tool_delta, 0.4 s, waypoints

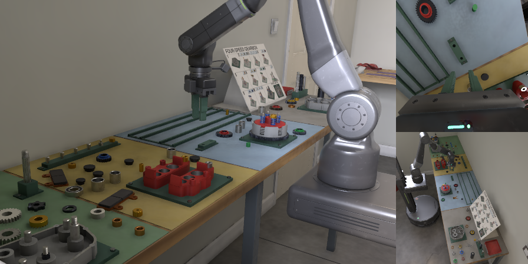R 13 322 1316, 1 100 0, 54 0 -84, 31. Base. Camera 1283, 1 27 96, 100 -3 0

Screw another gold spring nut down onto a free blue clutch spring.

R397494499500500440500 B500500500
